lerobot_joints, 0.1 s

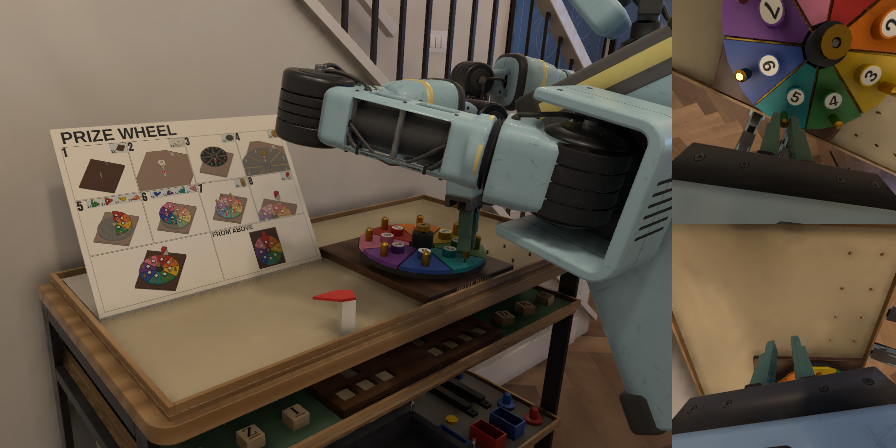R joints 129 33 -90 98 -82 94 -40, 520 -140 140, 0 0 -100, -97 -26 0, 21. L joints 130 28 -96 133 96 -83 119, 332 78 86, 0 0 -100, 26 -97 0, 12. Torso joints 366. Base. Camera -234 851 408, 73 -61 -30, -64 -77 2
{"right_j1.pos": 129.1, "right_j2.pos": 32.6, "right_j3.pos": -90.1, "right_j4.pos": 97.5, "right_j5.pos": -81.8, "right_j6.pos": 93.8, "right_j7.pos": -39.9, "right_grip.pos": 19, "left_j1.pos": 130.0, "left_j2.pos": 28.0, "left_j3.pos": -95.8, "left_j4.pos": 132.5, "left_j5.pos": 95.8, "left_j6.pos": -83.4, "left_j7.pos": 118.7, "left_grip.pos": 11, "t1.pos": 366.0, "forward.pos": 0.0, "left.pos": 0.0, "turn_left.pos": 0.0}

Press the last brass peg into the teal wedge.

{"right_j1.pos": 129.0, "right_j2.pos": 32.5, "right_j3.pos": -90.1, "right_j4.pos": 97.3, "right_j5.pos": -81.8, "right_j6.pos": 93.8, "right_j7.pos": -40.0, "right_grip.pos": 19, "left_j1.pos": 128.3, "left_j2.pos": 27.9, "left_j3.pos": -97.4, "left_j4.pos": 132.6, "left_j5.pos": 93.2, "left_j6.pos": -82.6, "left_j7.pos": 119.0, "left_grip.pos": 0, "t1.pos": 365.9, "forward.pos": -0.1, "left.pos": -0.1, "turn_left.pos": 0.0}
